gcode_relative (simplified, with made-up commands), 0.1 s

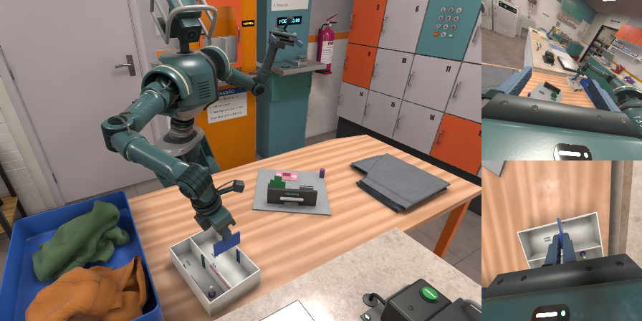R 412 -595 979, 20 26 -94, 81 -59 1, 6. L 412 237 1337, 41 -91 -7, -89 -41 21, 110. Base. Camera 634 -1119 1536, -28 82 -50, 95 31 -2

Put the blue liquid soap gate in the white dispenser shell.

T1 G91 G1 X-0.4 Y-1.7 Z-1.0 A0.0 B0.0 C0.0 S0.0
